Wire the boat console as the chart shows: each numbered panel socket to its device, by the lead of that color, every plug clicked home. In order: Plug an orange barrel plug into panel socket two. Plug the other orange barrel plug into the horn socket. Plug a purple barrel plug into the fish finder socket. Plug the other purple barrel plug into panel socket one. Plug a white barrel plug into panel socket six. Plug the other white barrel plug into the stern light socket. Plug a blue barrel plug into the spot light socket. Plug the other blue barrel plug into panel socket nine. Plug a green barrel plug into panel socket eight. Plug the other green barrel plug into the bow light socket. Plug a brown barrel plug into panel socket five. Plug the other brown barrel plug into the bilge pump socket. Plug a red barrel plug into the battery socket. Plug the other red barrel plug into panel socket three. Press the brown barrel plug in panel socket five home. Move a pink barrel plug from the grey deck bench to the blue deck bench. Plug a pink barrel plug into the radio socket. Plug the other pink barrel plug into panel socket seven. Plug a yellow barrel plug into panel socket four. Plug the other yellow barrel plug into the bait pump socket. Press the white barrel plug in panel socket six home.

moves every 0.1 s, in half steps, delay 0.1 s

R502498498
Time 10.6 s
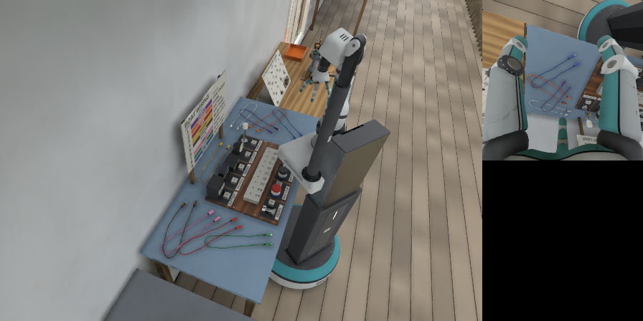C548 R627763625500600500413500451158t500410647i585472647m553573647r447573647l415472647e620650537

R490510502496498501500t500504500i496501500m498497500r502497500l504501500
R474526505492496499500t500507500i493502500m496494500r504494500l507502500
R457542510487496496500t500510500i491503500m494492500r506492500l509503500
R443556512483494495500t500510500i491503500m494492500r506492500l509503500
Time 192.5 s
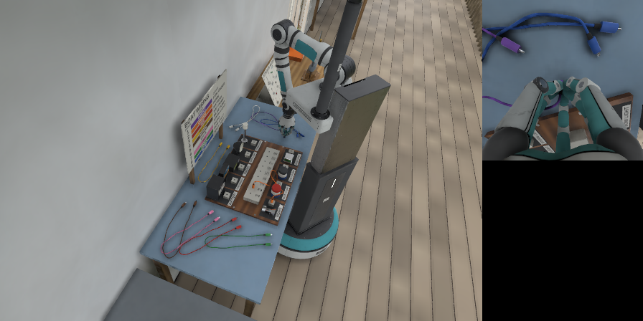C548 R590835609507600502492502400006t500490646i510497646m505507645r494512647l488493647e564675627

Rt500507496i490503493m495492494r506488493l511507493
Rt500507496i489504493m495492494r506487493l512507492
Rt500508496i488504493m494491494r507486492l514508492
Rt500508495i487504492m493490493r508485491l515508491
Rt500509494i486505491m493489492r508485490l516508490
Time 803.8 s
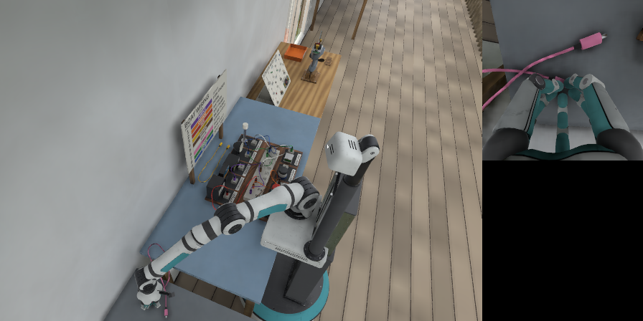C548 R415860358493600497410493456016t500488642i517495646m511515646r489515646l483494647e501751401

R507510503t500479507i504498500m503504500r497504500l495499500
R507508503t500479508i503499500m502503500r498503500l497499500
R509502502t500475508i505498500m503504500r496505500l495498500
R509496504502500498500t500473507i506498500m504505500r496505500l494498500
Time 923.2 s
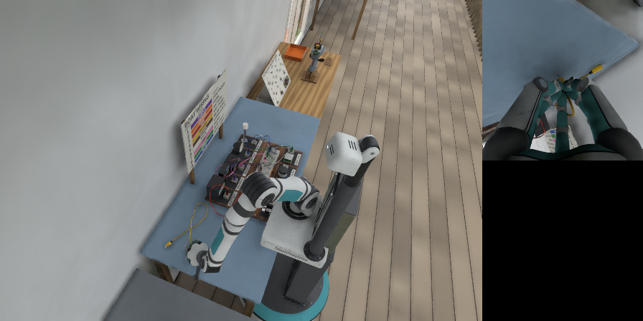C548 R457837408459572556457431558010t500490645i510498645m509512647r491511647l490498645e525704403

R502496502462500472500
R501494506458500469500t500498501i502499501r502498499
R499494506458500469500m498496499
R497494507458500471500m498496498r503497498
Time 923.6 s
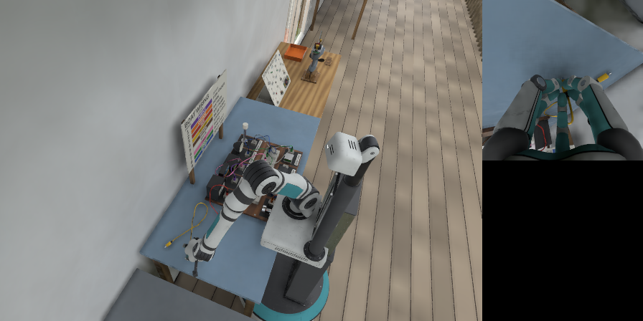C548 R458836407473589537447454571016t500486646i513496646m510515648r489513648l487496646e527698412

R498494509458500471500m498496498r504498498
R496494509458500471500m497497498
R496494509458500471500r505499498
R496494509458498469500m495498498r506500499
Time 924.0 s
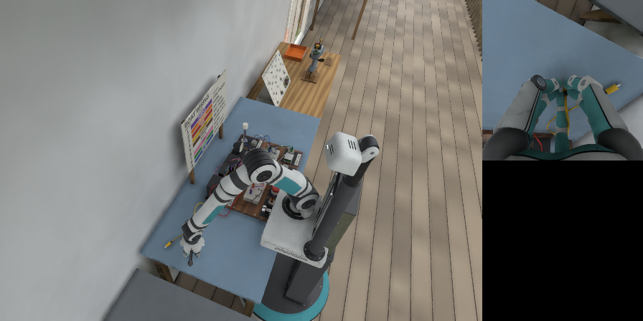C548 R457835407494599509441489580015t500485647i513496646m511511647r489511647l487496646e525696423

R495496507458498469500
R496498503468500479500m494499498r507500498
R498500500480500489500
R500502502482500489500m493500498
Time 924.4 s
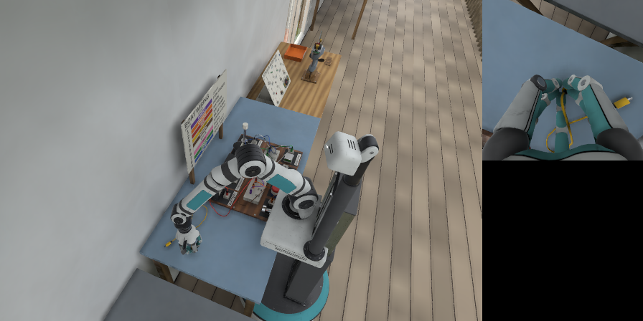C548 R457834408514597482442523578014t500485647i514495646m511510647r489510647l487495646e518700431

R501502504479500486500m492500498r508502499
R501502504486500490500
R500502502498500498500m493500499r507502499
R502500500507500507500r502500499
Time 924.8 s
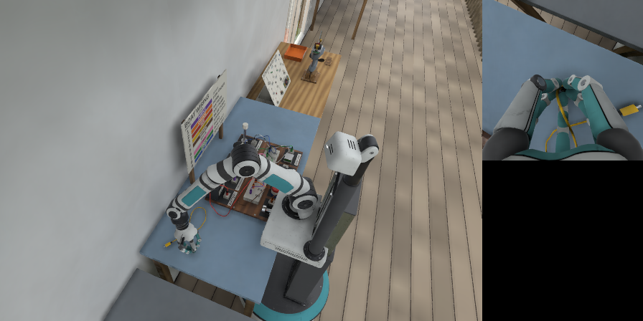C548 R457835408523593471444537574012t500484647i514495646m507511646r494512646l487495646e514704434

R500502502515500514500t500502499m499500500r499499500
R501502504519500515500m501500500r498499500
R501502504519500515500m502500500
R500500500514500512500r499500500
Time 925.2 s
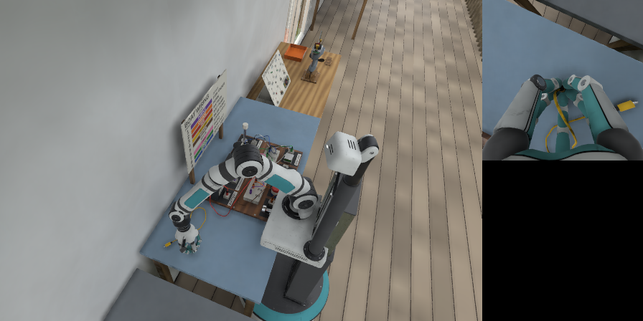C548 R456836408515597480442525577012t500485647i514496646m507511646r492512646l486495646e517701431

hold
hold
hold
hold
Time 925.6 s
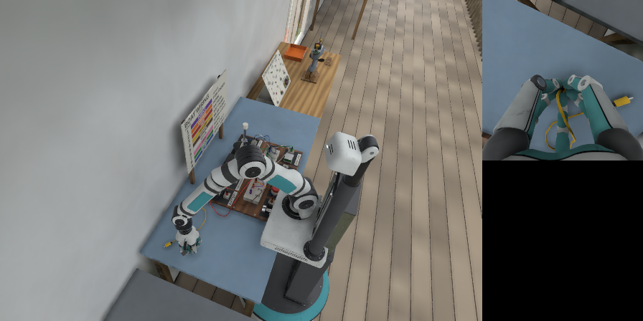C548 R456836408511598486441517579013t500486646i514496646m509512646r491512647l486495646e518700430

R502496502500500502500t500502500i498501500m498498500r502498500l502501500
R502494502503500504500t500502499i497501498m498497498r502497498l503501498
R502494502507500505500t500505498i492502496m495493496r505493496l508503496
R502496502509500506500t500506497i491503495m494492495r506492495l509503495
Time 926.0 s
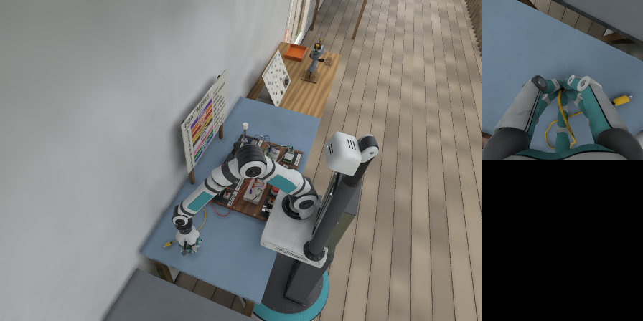C548 R456835409509599487441516579010t500487646i513496646m508511647r492511646l487496646e519699429

R501496504512500508500t500504498i493502497m496495497r504495497l506502497
R501496506512500508500
R499498504510500508500t500503499m498497498r502496498
R499498504507500507500t500504498i495502497m497496497r503495497l506502497
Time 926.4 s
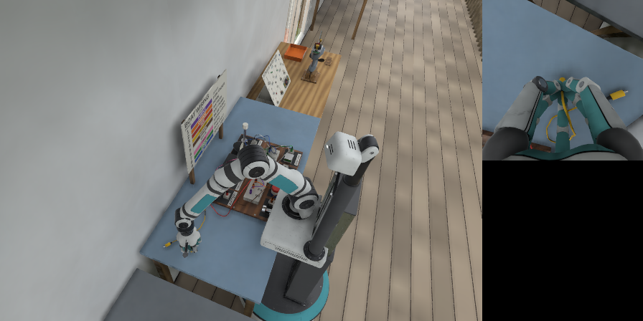C548 R456835409504600495440506580003t500489645i509497645m505507644r495508645l490497645e521698428

Ri494502497m497495497
Rl507502497
Rt500504498
hold
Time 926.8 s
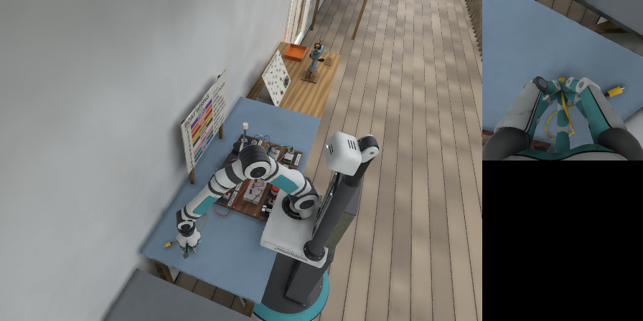C548 R455835410501600498440502580003t500490645i509497645m505507645r495508645l491497645e522697427

Rt500506497i491503495m495493495r505493495l509503495
R502498502502500502500t500510495i487505492m492489492r508489492l514504491
Rt500510494i486505490m492488491r508488491l515505490
R502498502502500502500t500511493i485505490m491487490r509487490l516505489
Rt500512493i484506489m490486489r510486489l517505489
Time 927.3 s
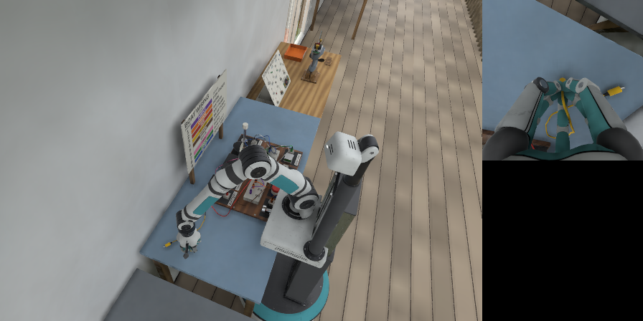C548 R455835410501600499440501580002t500491645i508497645m505507645r495507645l491497645e522697427

R502496500t500512492i483506488m490485488r510485488l518506488
R502494500t500513492i482506487m489484487r511484487l519506487
R502490502t500514491i480507486m488483486r512484486l520506486
R504482501i479507485m488483485r512483485l521507484
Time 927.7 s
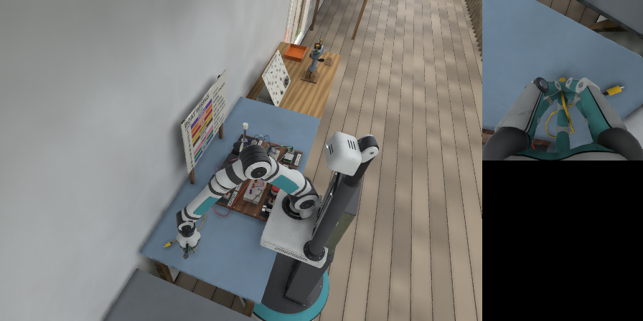C548 R455834410500600500440500580001t500491645i508497645m505507645r495507645l491497645e523696427

R504474501t500515490i478507484m487482484r513482484l522507484
R502470500t500516489i478507483m486481483r513481483l523507483
R502480502
R502492502
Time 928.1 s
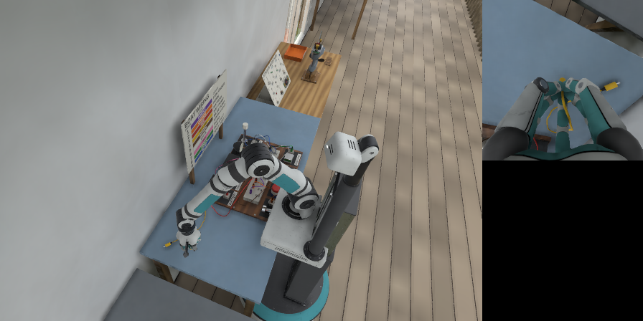C548 R455829410500600500440500580001t500491645i508497645m505507645r495507645l491497645e525694427

hold
hold
R507474505t500520486i473509477m484477477r516477478l527509477
R512448512t500520485i472509476m483476476r517477477l528509476
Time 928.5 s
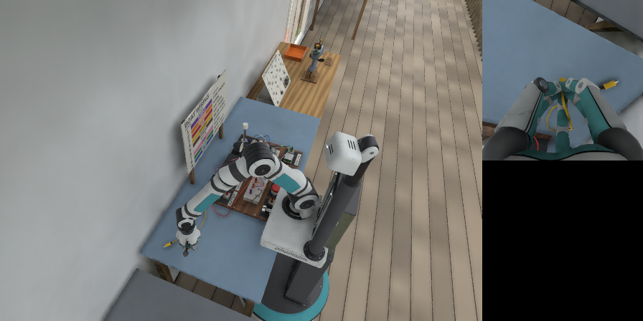C548 R455827410500600500440500580001t500491645i508497645m505507645r495507645l491497645e527693428

R520428521500496500500t500521485i471510475r517476476l529509475
R527418528500494500500t500521484i470510474m482475474r518475475l530509474
R538410540500492500500t500522483i470510473m482474473r518474473l531510472
R546408551500488500500t500523483i469510472m481474472r519474472
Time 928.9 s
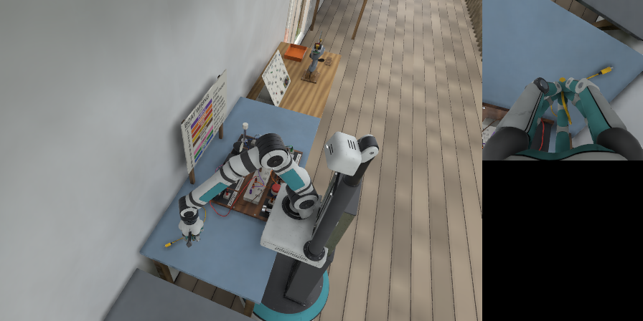C548 R460812415500600500438500578001t500491645i508497645m505507645r495507645l491497645e536687431

R554416563500488500500t500523482i468511471m481473471r519473471l532510470
R562428574502488500500t500524481i467511469m480472470r520472470l533510469
R568440581502486498500i467511468m480472469r520472469l534511468
R570450585502486498500t500525480i466511467m479471467r521471467l534511467
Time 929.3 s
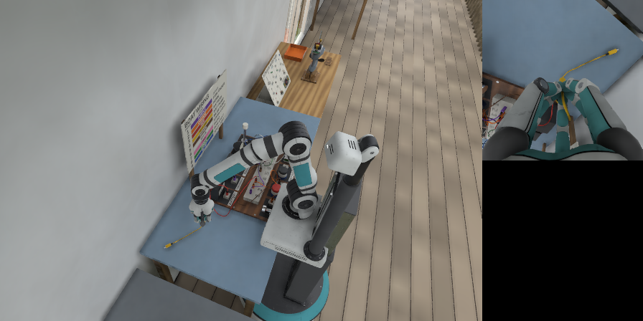C548 R474794432499600500429500571001t500492645i508497645m505507645r495507645l492497645e560677439

R570462591500486498500t500526479i465511466m479471466r521471466l535511465
R568472595500486500500i465512465m478470465r522470465
R567482602502486500500t500527478i464512464m478470464r522470464l536512463
R564490604502484498500t500527477i463512462m478469462r522469462l537512462
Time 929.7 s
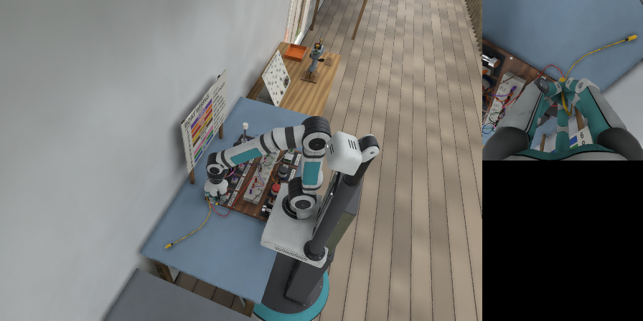C548 R487788450499600499423500564001t500492645i508497645m505507645r495507645l492497645e574675441

R558494607502484498500
R557496610502484500500
R561498609504486499500
R562500607504486497500
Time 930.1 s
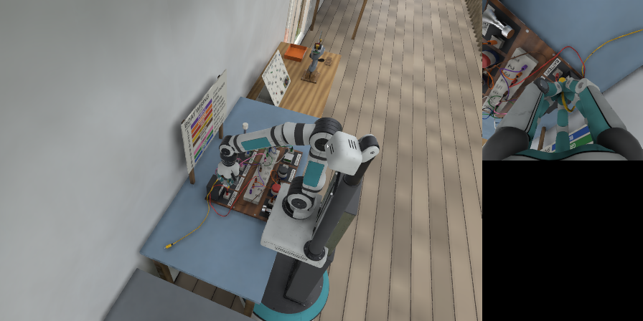C548 R501786476499600499415500553001t500492644i508497645m505507645r495507645l492498645e583675439

R562504605502486498500
R564512604502486500500
R567522602502488500500
R568532595502488498500
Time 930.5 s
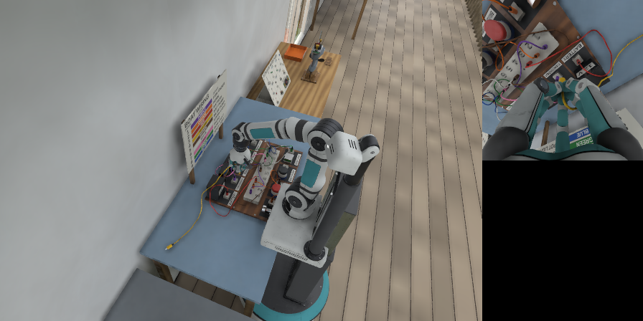C548 R513788495499600499411500545001t500492644i508497645m505507645r495507645l492498645e582675439

R572544584504488497500
R578554571504490499500
R573568552502494500500
R562580538
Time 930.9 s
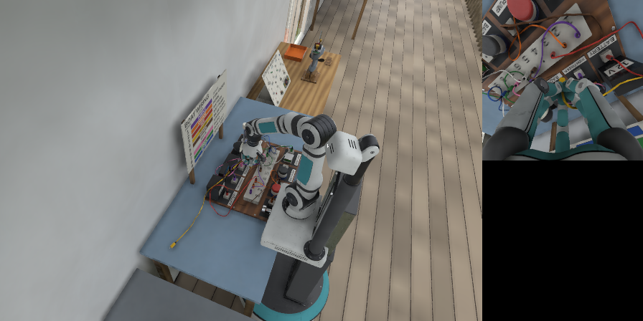C548 R529798512499600499408499538001t500492644i508497645m505507645r495507645l492498645e576675444

R549580526
R537570516
R526558509
R520546507
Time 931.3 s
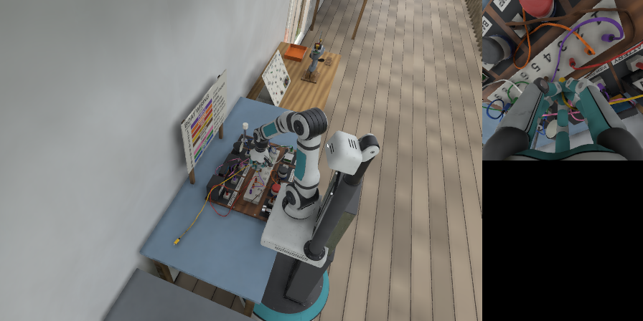C548 R539815517500600499407500538001t500492644i508497645m505507645r495507645l492498645e571676456

R511524504502498500500
R504506501
hold
hold
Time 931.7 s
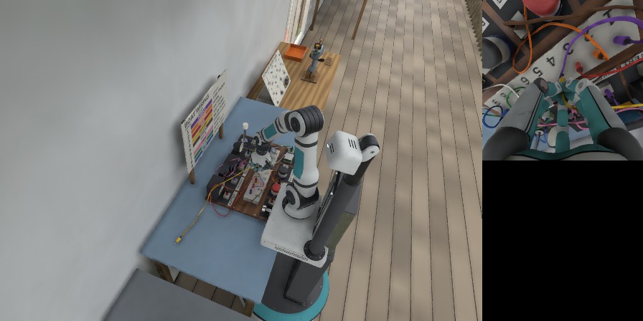C548 R540819518500600500407500537001t500492644i508497645m505507645r495507645l492498645e569678460

hold
hold
R500500500
hold
R500500500
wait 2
R496504499
R489510498
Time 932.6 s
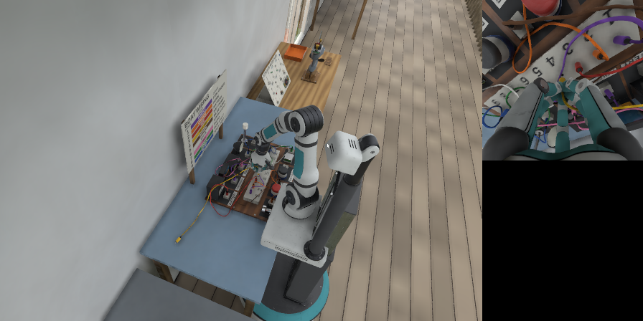C548 R540820518500600500407500537001t500492644i508497645m505507645r495507645l492498645e569678461

R492514499
R498514500
R502510500
R502504500
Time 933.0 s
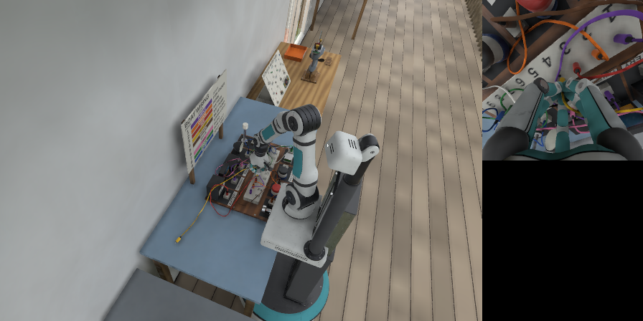C548 R539822517500600500407500537001t500492644i508497645m505507645r495507645l492498645e567679463

R506500501
R509500502
R507502503
R504504501
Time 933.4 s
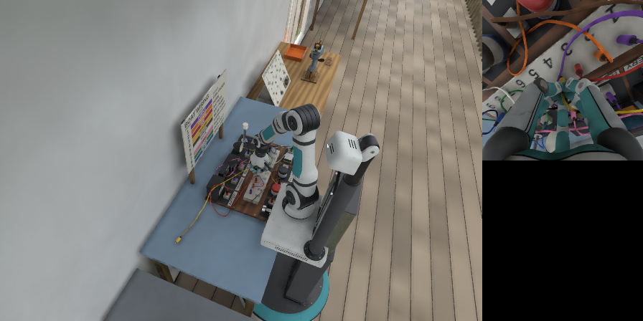C548 R540823518500600500407500537001t500492644i508497645m505507645r495507645l492498645e567679464

R504508499
R506510499
R504514499
R504520497
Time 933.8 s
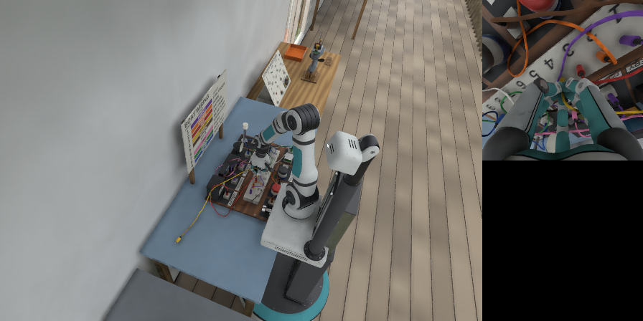C548 R540824518500600500407499537001t500492644i508497645m505507645r495507645l492498645e567679465

R502522498
R502520500
R502516500
hold
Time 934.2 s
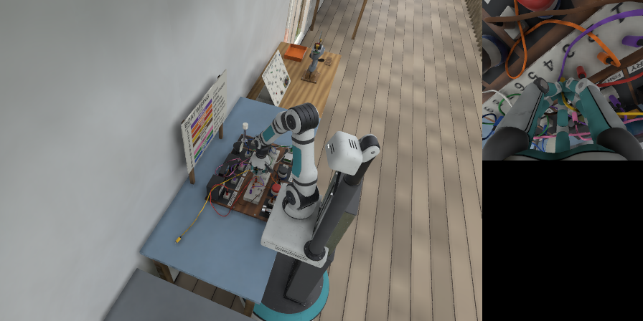C548 R540826518499600500407499537001t500492644i508497645m505507645r495507645l492497645e566679466

R502506500
R502496500
hold
R502494500
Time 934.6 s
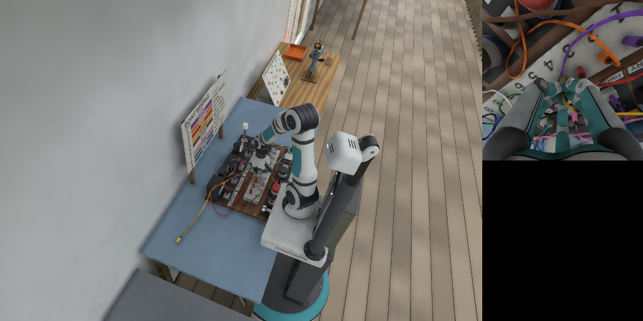C548 R540826518500600500407500537001t500492644i508497645m505507645r495507645l492498645e566680466

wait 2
R502502500
R500508500
Rt500519485i472509475m483476475r517476475l528509474
R502504500t500501497i493502493m496494493r504494493l507502493
R502502500t500488502i510497501m506509501r494509501l490497501
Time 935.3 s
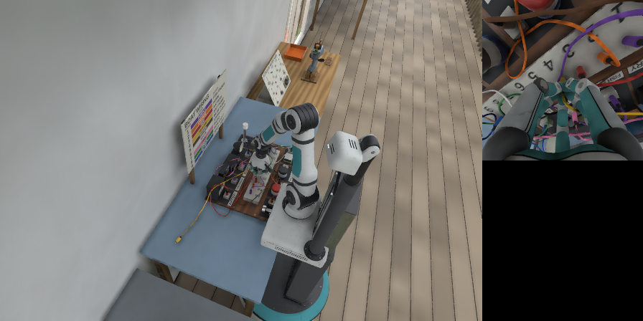C548 R540826518500600500407499537001t500492644i508497645m505507645r495507645l491497645e566679466

R500498500t500487502i513496502m508512502r492511502l487496502
R500494500t500487503i514496504m509513504r491512504l486496504
R502494500t500495501i507498502m505506502r495506502l493498502
R502492500t500500501i502500501m501501501r499502501l499499501
